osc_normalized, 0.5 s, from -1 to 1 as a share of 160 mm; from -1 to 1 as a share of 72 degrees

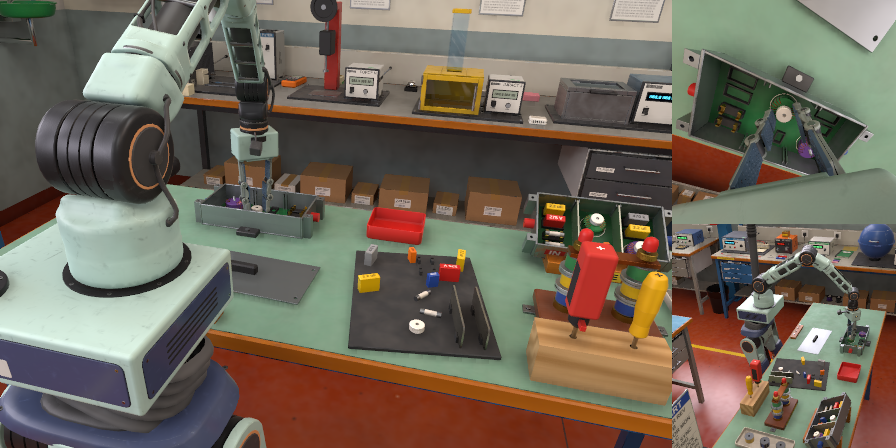R 589 66 55, 0 1 -100, -64 77 1, 33. Base. Camera -426 -371 555, 87 20 -45, 24 -97 3

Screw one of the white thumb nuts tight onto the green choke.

[-0.002, -0.001, 0.002, -0.003, -0.002, 0.789, 0.52, 0.000, 0.000, 0.000]
